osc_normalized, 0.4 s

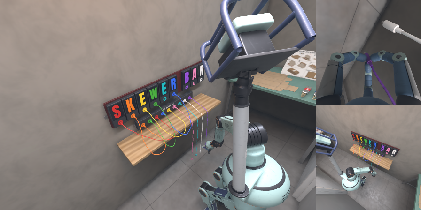R 400 -287 313, 59 0 -81, 81 0 59, 11, tips 0 -13 133, 12 7 133, -12 6 133. Base. Camera -203 681 1661, 68 -47 -56, -62 -78 -10

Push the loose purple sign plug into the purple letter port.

[0.000, 0.000, 0.000, 0.000, 0.000, 0.000, 1.00, 0.000, 0.093, -0.080, -0.120, -0.063, -0.126, 0.123, -0.070, -0.134, 0.000, 0.000, 0.000]
